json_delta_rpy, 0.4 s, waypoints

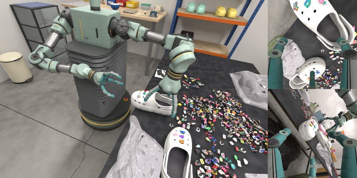R 297 298 91, -4 99 -14, 86 11 50, 120, tips 0 -74 146, 50 29 146, -63 37 146. L 371 577 138, 5 -8 -100, -97 23 -7, 142, tips 0 82 146, 71 -41 146, -71 -41 147. Camera 847 579 583, -73 -24 -64, -36 93 7

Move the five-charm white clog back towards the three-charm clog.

{"right": {"position": {"x": 0.0, "y": 0.0, "z": -0.1}, "thumb": {"thumb_x": 0.0, "thumb_y": 1.0, "thumb_z": 0.1}, "index": {"index_x": -0.5, "index_y": -0.2, "index_z": 0.1}, "middle": {"middle_x": -0.1, "middle_y": 0.0, "middle_z": 0.0}}, "left": {"position": {"x": -80.8, "y": -108.0, "z": 5.8}, "rotation": {"roll": -5.1, "pitch": 0.3, "yaw": -12.9}, "thumb": {"thumb_x": 0.0, "thumb_y": 0.3, "thumb_z": 0.0}, "index": {"index_x": 0.1, "index_y": 0.0, "index_z": 0.0}, "middle": {"middle_x": -0.1, "middle_y": 0.0, "middle_z": 0.0}}}
